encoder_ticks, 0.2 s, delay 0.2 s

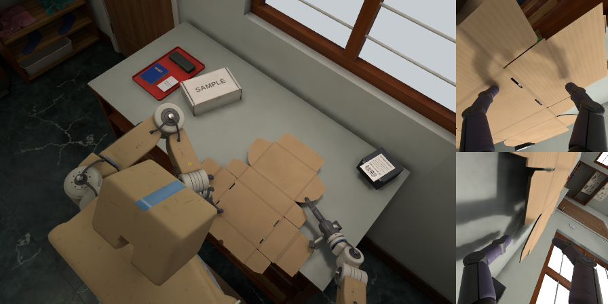R joints 62 39 -98 61 9 36 40, 558 -167 58, 44 85 -27, -30 43 85, 70, tips 0 -44 147, 0 43 146. L joints 93 7 -119 123 -77 -43 84, 366 132 28, 50 -5 -87, 50 83 24, 115, tips 0 66 147, 0 -66 147. Torso joints 501. Base. Camera -29 -242 1227, 40 33 -85, 67 -74 2
2751,2489,928,2741,2150,2458,2506,70,0,-44,147,0,43,146,3101,2132,698,3452,1176,1563,3005,115,0,66,147,0,-66,147,501,0,0,2048

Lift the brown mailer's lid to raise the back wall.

2751,2444,934,2771,2136,2384,2497,70,0,-45,146,0,43,147,3095,2124,692,3447,1171,1557,3011,115,0,66,146,0,-67,147,501,0,0,2048
